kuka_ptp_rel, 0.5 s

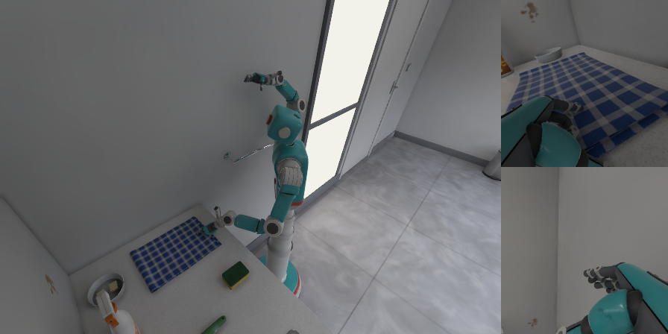R joints 37 130 22 99 -8 38 -145, 201 -132 624, 29 91 -29, 83 -9 55, 63, tips 10 -8 81, 14 69 82, 3 70 83, -8 70 80, -19 69 68. L joints 12 24 -17 90 -2 -43 84, 416 180 13, 47 -40 -78, -71 -71 -6, 47, tips 10 8 81, 10 -69 82, 4 -29 49, -7 -26 43, -14 -26 40. Torso joints 423. Camera 188 877 896, 1 -81 -58, -100 -4 3

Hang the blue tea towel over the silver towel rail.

R: PTP_REL {A1 -0.14, A2 0.00, A3 0.04, A4 -0.04, A5 0.01, A6 -0.04, A7 -0.06}
L: PTP_REL {A1 0.10, A2 -0.72, A3 -0.04, A4 -2.21, A5 -0.75, A6 1.89, A7 0.13}
